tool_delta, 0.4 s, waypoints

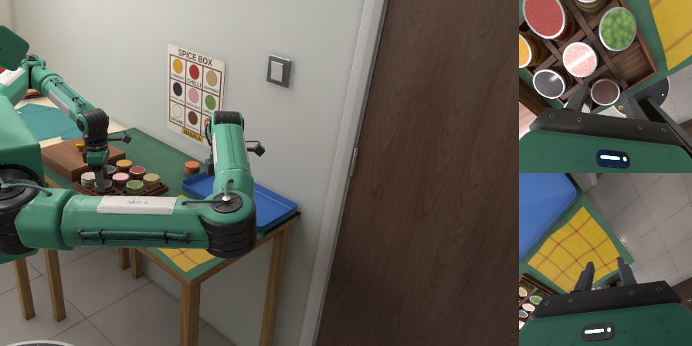R -41 637 1062, 0 100 -1, 35 -1 -94, 44. L -432 756 1297, 8 100 0, 13 -1 -99, 64. Camera 814, 4 46 89, 100 -10 0

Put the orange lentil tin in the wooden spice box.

R500500500 L544476476500499501508
